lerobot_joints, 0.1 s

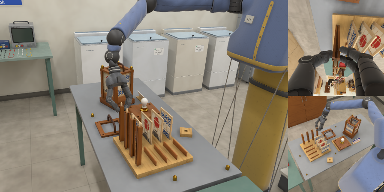R joints 88 31 -110 76 -46 22 -37, 923 -86 1030, 2 50 -87, -100 3 -1, 16, tips 0 -19 176, 15 20 177, -15 19 178. Torso joints 917. Base. Camera 1362 958 1620, -43 -80 -42, -89 46 4
{"j1.pos": 88.4, "j2.pos": 30.7, "j3.pos": -109.8, "j4.pos": 75.9, "j5.pos": -45.8, "j6.pos": 22.2, "j7.pos": -37.0, "grip.pos": 10, "thumb_x.pos": 0.0, "thumb_y.pos": -19.0, "thumb_z.pos": 176.0, "index_x.pos": 15.2, "index_y.pos": 19.7, "index_z.pos": 177.4, "middle_x.pos": -15.2, "middle_y.pos": 18.9, "middle_z.pos": 177.8, "t1.pos": 917.5, "forward.pos": 0.0, "left.pos": 0.0, "turn_left.pos": 0.0}

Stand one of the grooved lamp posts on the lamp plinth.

{"j1.pos": 88.6, "j2.pos": 30.9, "j3.pos": -109.7, "j4.pos": 76.3, "j5.pos": -45.9, "j6.pos": 22.2, "j7.pos": -36.8, "grip.pos": 1, "thumb_x.pos": 0.0, "thumb_y.pos": -4.1, "thumb_z.pos": 169.9, "index_x.pos": 15.2, "index_y.pos": 10.2, "index_z.pos": 174.2, "middle_x.pos": -15.2, "middle_y.pos": 6.9, "middle_z.pos": 173.2, "t1.pos": 917.7, "forward.pos": 0.0, "left.pos": 0.0, "turn_left.pos": 0.0}
